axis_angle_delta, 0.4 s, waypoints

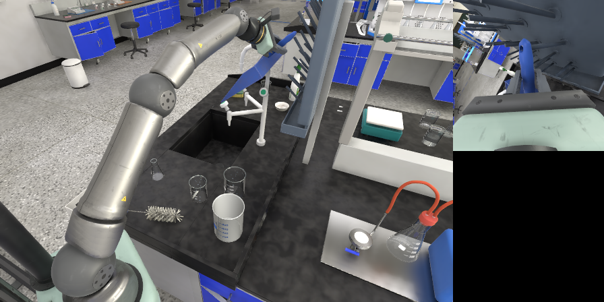R 828 220 567, 88 -8 -46, -35 -77 -54, 30. Base. Camera 126 -376 844, 47 61 -64, 79 -61 0

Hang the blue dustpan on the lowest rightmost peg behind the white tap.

position: 0.2 -0.6 -0.8; rotation: 0.98 -0.21 0.06 0.3; gripper: 0.0
base: 0.0 0.0 0.0
